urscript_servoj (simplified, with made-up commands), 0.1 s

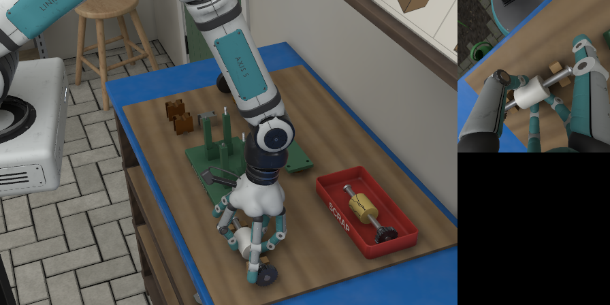R joints 3 48 112 -6 31 -11, 473 -37 37, -20 -4 -98, 95 22 -21, 36, tips 0 -27 146, 95 -31 142, 13 22 146, -14 22 146, -97 -32 142. Torso joints 780. Base. Camera 362 -1067 986, 7 81 -58, 99 -12 -6
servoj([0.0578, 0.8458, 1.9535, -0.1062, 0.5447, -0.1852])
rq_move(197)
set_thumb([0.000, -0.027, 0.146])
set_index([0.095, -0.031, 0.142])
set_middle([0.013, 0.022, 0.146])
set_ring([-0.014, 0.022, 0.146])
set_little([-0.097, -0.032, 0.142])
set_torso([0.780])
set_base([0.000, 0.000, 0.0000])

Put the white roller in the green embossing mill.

servoj([0.0572, 0.8440, 1.9540, -0.1078, 0.5460, -0.1830])
rq_move(221)
set_thumb([0.000, -0.002, 0.131])
set_index([0.092, -0.030, 0.144])
set_middle([0.004, 0.000, 0.134])
set_ring([-0.005, 0.001, 0.134])
set_base([0.000, 0.000, 0.0002])
